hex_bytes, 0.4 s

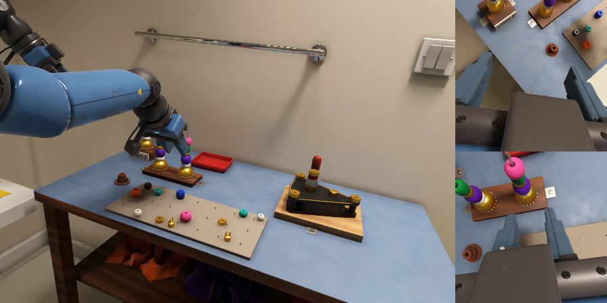R -107 270 693, 24 76 60, 93 0 -37, 35. L -390 160 759, 60 77 23, 36 0 -93, 94. Camera 399, 3 36 93, 100 -10 0

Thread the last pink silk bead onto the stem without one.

446A5D6F579C7F987FA05800800800800800800000
